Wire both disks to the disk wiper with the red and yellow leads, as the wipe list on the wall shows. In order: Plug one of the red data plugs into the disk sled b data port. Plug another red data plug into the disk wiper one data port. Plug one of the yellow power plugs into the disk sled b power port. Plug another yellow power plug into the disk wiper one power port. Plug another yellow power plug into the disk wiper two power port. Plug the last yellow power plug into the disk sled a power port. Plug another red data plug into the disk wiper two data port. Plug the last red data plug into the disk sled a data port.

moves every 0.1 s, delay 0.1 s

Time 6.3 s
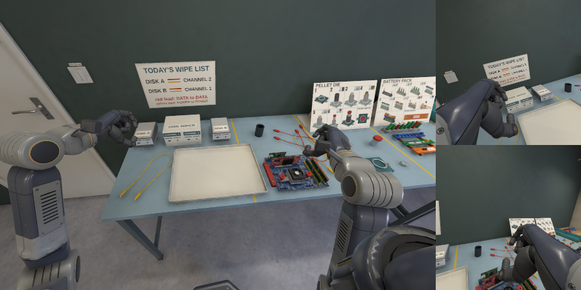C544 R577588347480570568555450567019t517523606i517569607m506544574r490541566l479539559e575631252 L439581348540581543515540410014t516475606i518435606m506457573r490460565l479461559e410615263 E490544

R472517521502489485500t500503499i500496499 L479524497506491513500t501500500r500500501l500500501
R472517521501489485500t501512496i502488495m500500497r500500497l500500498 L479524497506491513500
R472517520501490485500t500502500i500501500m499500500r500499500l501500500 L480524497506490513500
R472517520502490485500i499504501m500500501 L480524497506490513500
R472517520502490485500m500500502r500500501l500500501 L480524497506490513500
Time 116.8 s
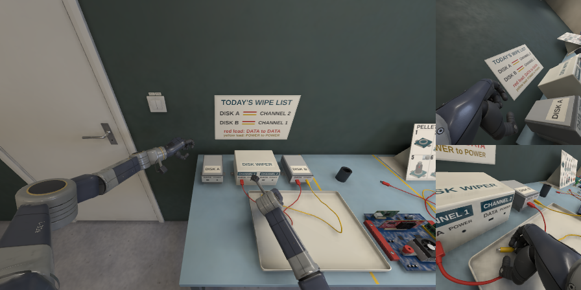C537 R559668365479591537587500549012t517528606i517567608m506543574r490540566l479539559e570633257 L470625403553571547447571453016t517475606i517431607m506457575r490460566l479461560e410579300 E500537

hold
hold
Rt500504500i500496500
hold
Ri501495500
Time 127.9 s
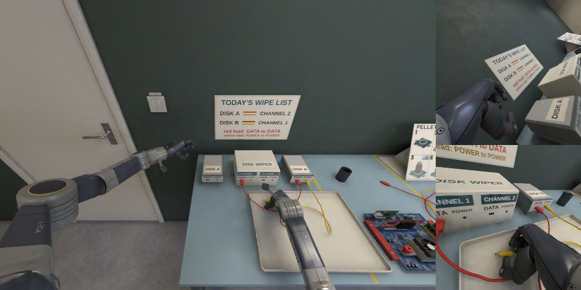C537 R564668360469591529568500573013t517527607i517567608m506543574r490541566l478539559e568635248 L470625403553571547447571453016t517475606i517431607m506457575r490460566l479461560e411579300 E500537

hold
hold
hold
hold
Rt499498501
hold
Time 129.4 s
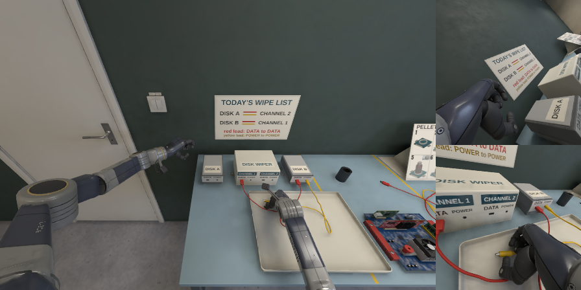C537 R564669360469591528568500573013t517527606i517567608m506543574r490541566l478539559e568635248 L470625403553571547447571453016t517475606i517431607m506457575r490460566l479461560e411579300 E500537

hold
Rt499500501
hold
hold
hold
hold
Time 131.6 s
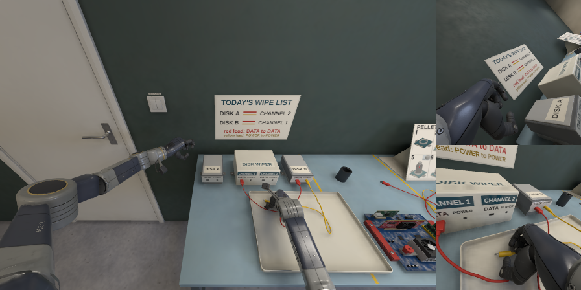C537 R564667360469591528568500574013t516527606i517567608m506543574r490541566l478539559e568635247 L470625403553571547447571453016t517475606i517431607m506457575r490460566l479461560e410579300 E500537

R505482496500491500500
R508486494500486501500
R509488494500484501500
R508489495500484500500
R504493496500490500500
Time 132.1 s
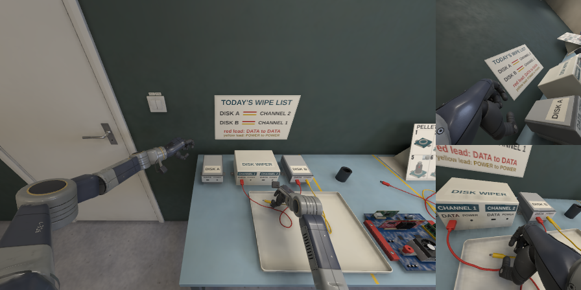C537 R567659358463591521550500587013t517527606i517567608m506543574r490541566l478539559e570635248 L470625403553571547447571453016t517475606i517431607m506457575r490460566l479461560e410579300 E500537

hold
hold
R500500499
hold
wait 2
R499500499
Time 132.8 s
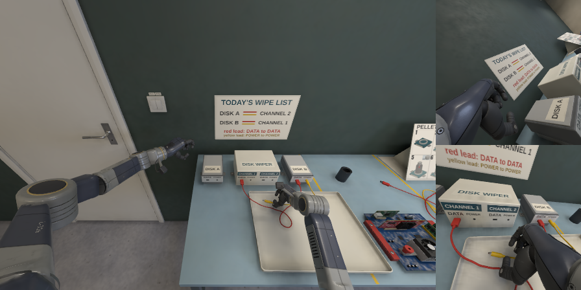C537 R568658357462591519545500589013t517527606i517567608m506543574r490541566l478539559e572635248 L470625403553571547447571453016t517475606i517431607m506457575r490460566l479461560e410579300 E500537

hold
hold
hold
R496509500501492500500
R492518502501485500500e509497503
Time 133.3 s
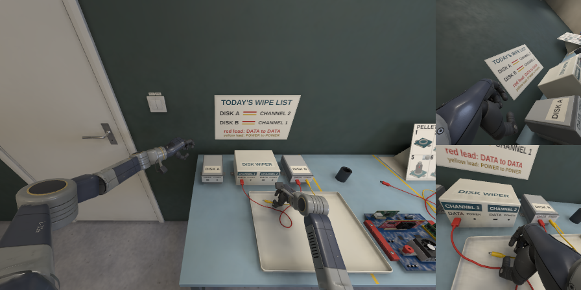C537 R567659357462591518543500590013t517527606i517567608m506543574r490541566l478539559e572635248 L470625403553571547447571453016t517475606i517431607m506457575r490460566l479461560e410579300 E500537

R491519502500488500500e509497504
R493517501500494500500
R493514501501497500500
R494510500
R497505499
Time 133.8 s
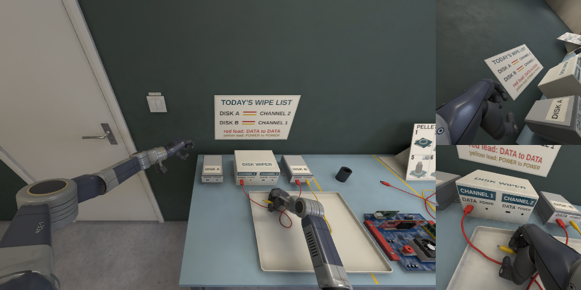C537 R563668358459591513528499596013t517527606i517567608m506543574r490541566l478539559e574634249 L470626403553571547447571453016t517475606i517431607m506457575r490460566l479461560e410579300 E500537

R499502499t500500501
hold
hold
Rt500503501i500497500
Rt500504501i500495500
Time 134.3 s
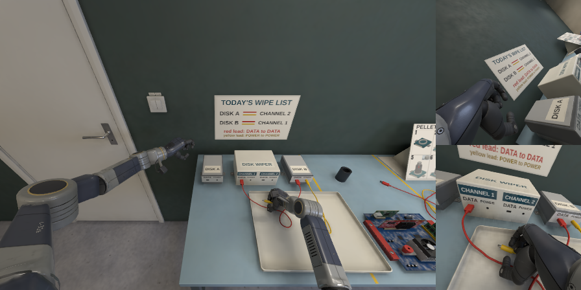C537 R562669359459591513528499596013t517527606i517567608m506543574r490541566l478539559e574634249 L470625403553571547447571453016t517475606i517431607m506457575r490460566l479461560e410579300 E500537

hold
Rt501504500i501495500
Ri501495500
Rt501504500i501495500
R499503500500500500500t500501499i500499499
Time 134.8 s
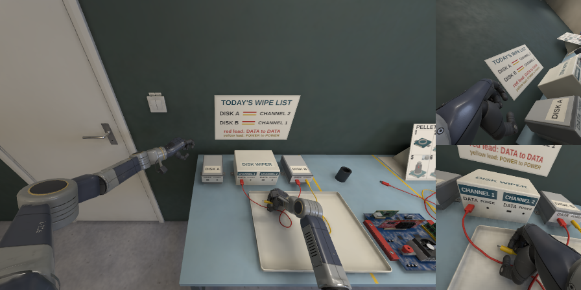C537 R562669359459591512528499596007t518529606i519559608m506543574r490541566l478539559e574634249 L470625403553571547447571453016t517475606i517431607m506457575r490460566l479461560e411579300 E500537

Rt500505498i500496498m500500498r500500498l500501499
Rt501508498i501494497m500500497r500500497l501500497
R500502500t500508498i501493497m500500497l501501497
Rt500507498i501494498m500500497r499500497
Rt500507498m500500497r499500497l501501498
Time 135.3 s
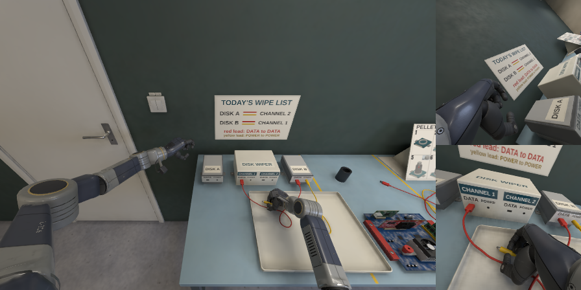C537 R562669358459591512528500596001t518533605i519555606m507543571r491541563l479539557e574634249 L470625403553571547447571453016t517475606i517431607m506457575r490460566l479461560e411579300 E500537

Rt500507498i501494498m500500497l500500498
Rt500507497m500500497r500500497l500500498
Rt500507497i501493497m500500497l500500498
Rm500500497r500501497l500501498
hold
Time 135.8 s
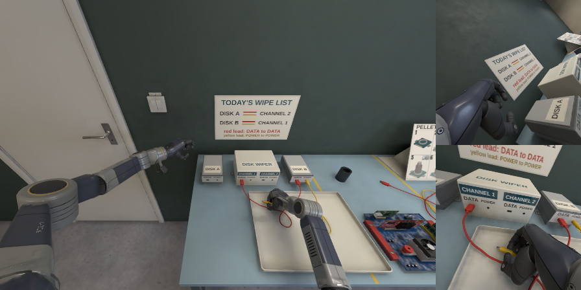C537 R562669359459591513528499596000t518535605i519555607m507543566r490540559l479540554e574634249 L470625403553571547447571453016t517475606i517431607m506457575r490460566l479461560e411579300 E500537

R500500500t500509497i501492496m500501498r500501498l500501498
R500483500499502500500t501512494i503488493m500501498r500501498
R498463500499505501500t501513494l500501499
R495461499498510501500t501510495i502490494m500501498r500501499l500501499
R493471499497515502500t501508497i502492496r500501499
R492480499497517502500t501509496i502491495
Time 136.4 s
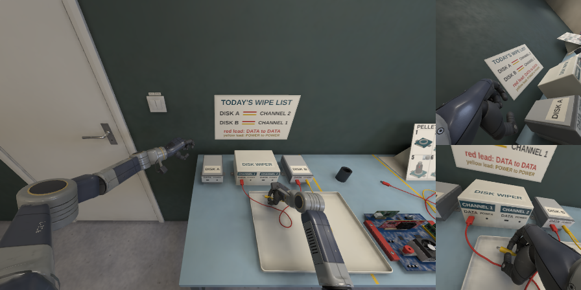C537 R561657358460590514536502593000t518535606i519555608m507545563r490542556l478542551e574634251 L470626403553571547447571453016t517475606i517431607m506457575r490460566l479461560e410579300 E500537

R492484500497518502500t501511495i502489494
R492487500497518502500t501509495i501490494
R492488500497518502500t501508496i500492495
R492490500498518502500t501507496
R492492500498518503500t501506497i501494496
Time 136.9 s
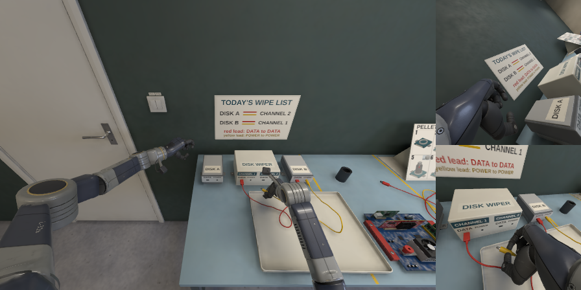C537 R557649359462590522565508576000t517535606i519555608m507545562r490543556l478542551e573633256 L470625403553571547447571453016t517475606i517431607m506457575r490460566l479461560e410579300 E500537

R492495499498517503500
R492498500498517503500e500495516
R491501500498518503500e500495517
R492503500498518503500
R492505499498517503500
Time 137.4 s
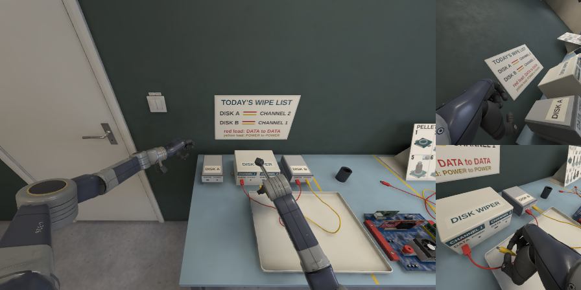C537 R552647360467589532587515546000t517535606i519555608m507545562r490543556l478542551e571630265 L470625403553571547447571453016t517475606i517431607m506457575r490460566l479461560e410579300 E500537

R492508499498517504500
R491509500499518504500
R492510501499518503500
R492513503499517504500
R492515505499517504500
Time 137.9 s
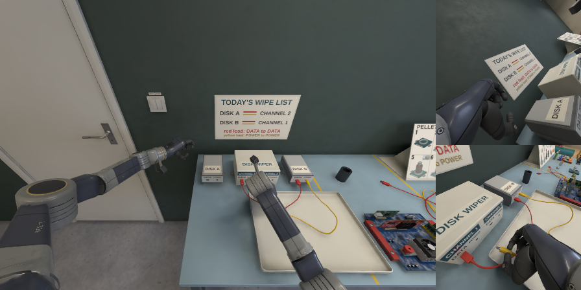C537 R547652361474588539596523514000t517535606i519555608m507545562r490543556l478542551e567628271 L470625403553571547447571453016t517475606i517431607m506457575r490460566l479461560e410579300 E500537

R495517511499512502500
R498519516499506501500
R500513511t501507497
R500504503t501508496i501492496
hold
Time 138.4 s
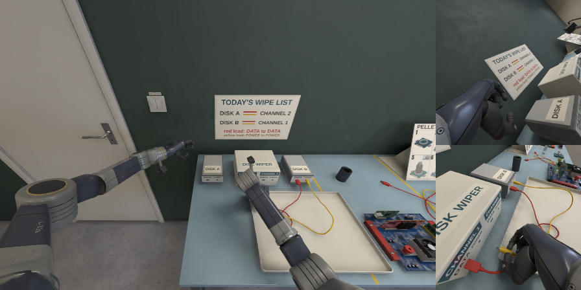C537 R545660367477588542597526499000t517535606i519555608m507545562r490543556l478542551e564626277 L470625403553571547447571453016t517475606i517431607m506457575r490460566l479461560e410579299 E500537

Rt501506497i501494497
hold
hold
hold
R500498508498500500500t501507497i501493496
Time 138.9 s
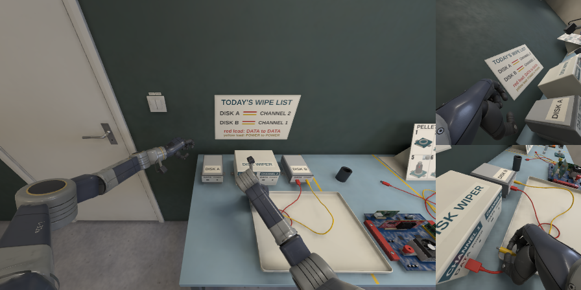C537 R545660367477588542597526499000t517535606i519555608m507545562r490543556l478542551e564626277 L470625403553571547447571453016t517475606i517431607m506457575r490460566l479461560e410579300 E500537

R500497517496501500500t502509496i502492495
R500496520496501500500
R500498517t501509496
R501498510i501491495
hold
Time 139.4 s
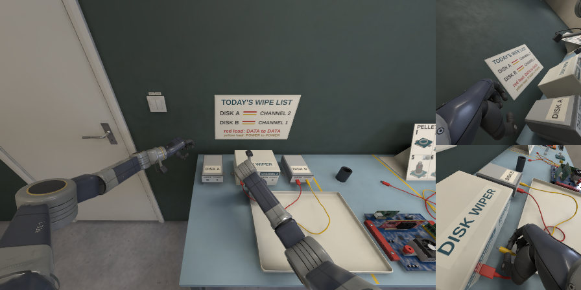C537 R545660375477590537597526497000t518535606i520555608m507545562r490543556l478542551e562620285 L470625403553571547447571453016t517475606i517431607m506457575r490460566l479461560e410579299 E500537

R501499499500500500500
hold
hold
R500500500
R500500502500499500500
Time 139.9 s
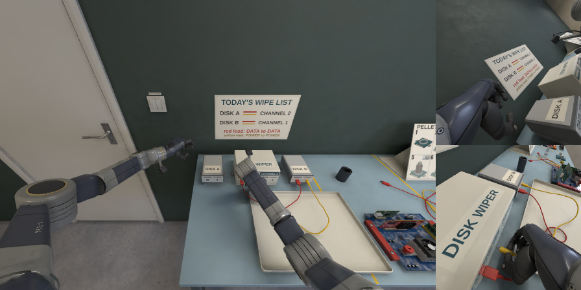C537 R545659376477590537597526497000t517535606i519555608m507545562r490543556l478542551e562619286 L470625403553571547447571453016t517475606i517431607m506457575r490460566l479461560e410579300 E500537

R500499502
R500499501
R500499501
R501499501
R501499501
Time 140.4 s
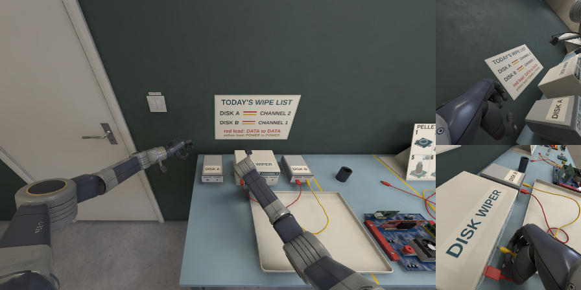C537 R545660377477590537597526498000t517535606i519555608m507545562r490543556l478542551e561618287 L470625403553571547447571453016t517475606i517431607m506457575r490460566l479461560e410579300 E500537

hold
hold
Rt502509495i502491494
Rt503513493i503488492m500500501
R500499501499501500500t503519489i504482488
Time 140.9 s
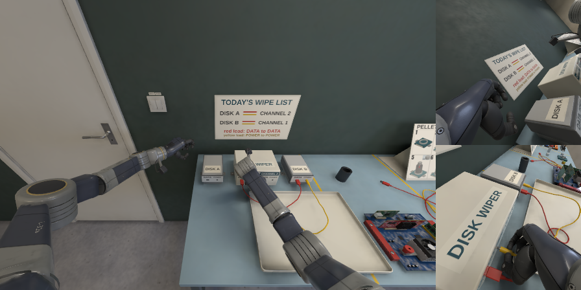C537 R545659378477590537597526498000t517535606i519555608m507545562r490543556l478542551e561618288 L470625403553571547447571453016t517475606i517431607m506457575r490460566l479461560e410579300 E500537

R500499503498502500500t504521486i505480485
R500499503498502500500t504524485i505478483
R500498503498501500500t504524483i505477481
Ri506477481
R501499502
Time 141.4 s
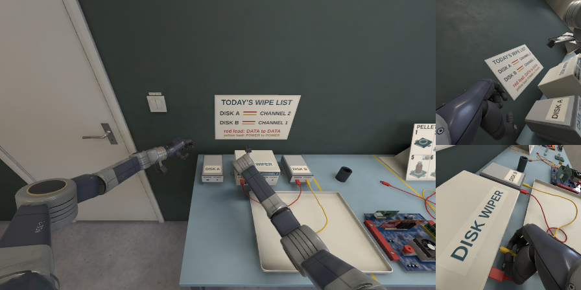C537 R545659379478591534597525495000t517536606i519555608m507545563r490543556l478542551e560616291 L470625403553571547447571453016t517475606i517431607m506457575r490460566l479461560e410579300 E500537

hold
R501499502
hold
R501499504500499501500
R502499506
R502499505500499500500
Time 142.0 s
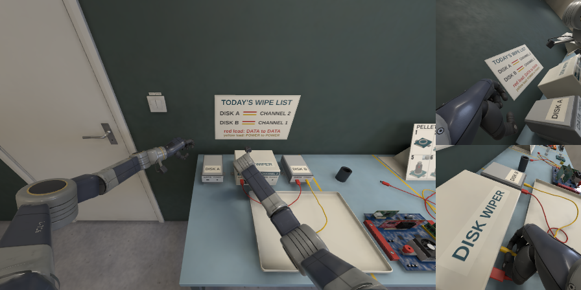C537 R545660380477591534596526496000t517536606i519555608m507545563r490543556l478542551e560616291 L471625403553571547447571453016t517475606i517431607m506457575r490460566l479461560e411579300 E500537

hold
hold
R501499501t502513493i503487492 L494493491500495500500
R501499499t500499500i500499500 L488487482499490500500
R501499498t500498500i500501500 L485484478499488500500
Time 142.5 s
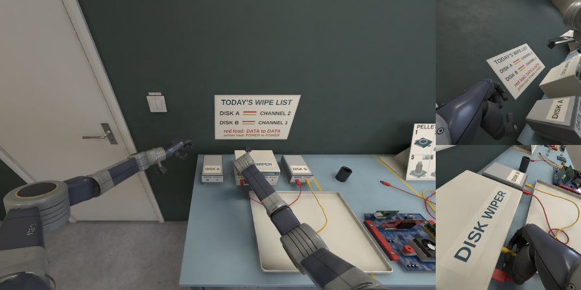C537 R545659380477591534597526496000t517536606i519555609m507545563r490543556l478542551e559615291 L468623400550571550450571450016t517475606i517431607m506457575r490460566l479461560e407578298 E500537

R501499497t500497500i500503500 L486484478500488501500
R501499497t500496500i500504500e503498501 L487485479500488501500
R501497496t500492501i499509499m500499503r500499502l500499501 L487485479499488500500
R501489495t500494501i498509499m500499506r500497503l501497503 L487486478499488500500
R500480492t500497500i499506499m500498507r500498506l500499504 L487487478500489501500
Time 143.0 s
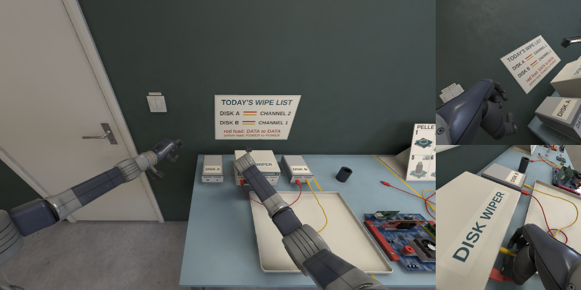C537 R545658378477591534597526496010t517529607i518563608m507544565r490542557l478541551e561615291 L460616389537572559463569438016t517475606i517431607m506457575r490460566l479461560e392581280 E500537

R501467487500499499500m500499507r500499504l501499506 L487488479500489501500
R502457483500497498500m500500505r500500503l501499505 L487490479499488500500
R506461484501493495500r500500502 L487491479499488500500
R508470488501488491500m500500502r500500502l500500502 L487493480499488500500
R509478491500485489500r500500502e514499498 L487495480499488501500
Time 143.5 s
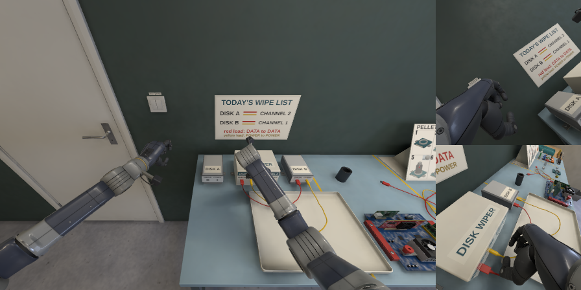C537 R547638371481593533598518507013t517527606i517567608m507543573r490540563l479539558e565617289 L450610377521573565479568430016t517475606i517431607m506457575r490460566l479461560e389597262 E500537

R510483493501485488500r500500502l500500501 L487496480500488501500
R510486494501485488500r500500502 L486497480500488500500
R509487494501485489500r500500502 L486498480499488500500
R509487495501486489500 L487498480499488500500
R509488495501486489500 L487498480499488500500
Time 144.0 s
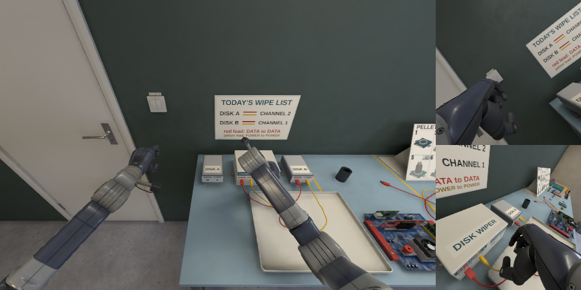C537 R552631369492595530595498533013t517527606i517567608m507543574r490540566l479539559e571617287 L442609368506574567494568427016t517475606i517431607m506457575r490460566l479461560e394608252 E500537

R509488494501485489500 L486498480499488501500
R510488494502485489500 L487499481499489501500
R510488494502485489500e516502490 L493499488500493500500
R509488494503486489500e517502489 L499499496500498500500
R509488495504486489500
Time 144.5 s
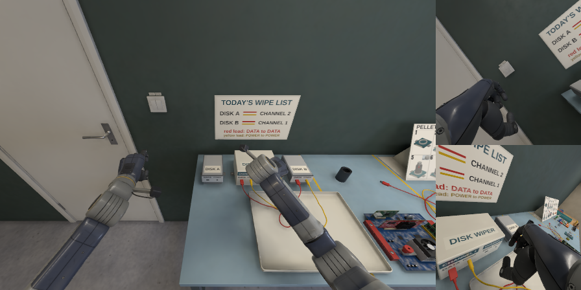C537 R557624366503595532579477557013t517527606i517567608m507543574r490540566l479539559e579619282 L436608360494574567507567426016t517475606i517431607m506457575r490460566l479461560e401617244 E500537

R509489494504485490500
R509489493504485490500
R510488493505485490500
R510488493506485491500
R510489493507485492500
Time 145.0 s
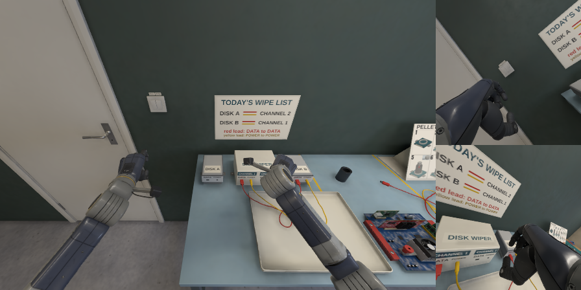C537 R562618364511590542553458574013t517527606i517567608m507543574r490540566l479539559e587622271 L436608360494574567507567426016t517475606i517431607m506457575r490460566l479461560e400617244 E500537

R510489494508485492500e512506470
R510489494508485493500
R510489493508485493500
R510489493509485493500
R511489493509485493500 L500500498
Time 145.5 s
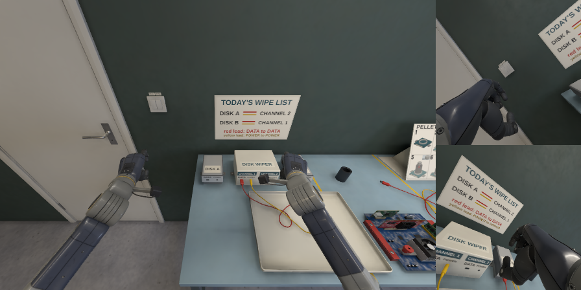C537 R568612361510581558523441577013t517527606i517567608m507543574r490540566l479539559e592626254 L436608360494574567506567426016t517475606i517431607m506457575r490460566l479461560e400617245 E500537

R510490494508486494500e518492474
R506493496505492496500
hold
hold
R500500499
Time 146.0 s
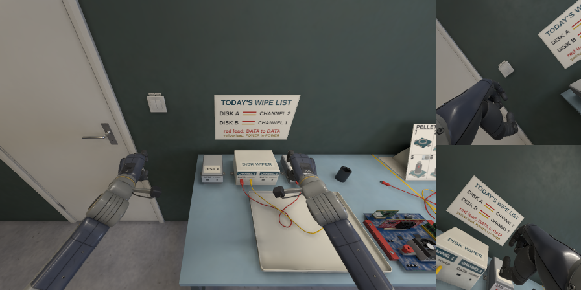C537 R570608360506574567506433574013t517527606i517567608m507543574r490540566l479539559e597624244 L436608360494574567506567426016t517475606i517431607m506457575r490460566l479461560e400617245 E500537

hold
hold
B500497500
L500499499 B499491500
B499485500
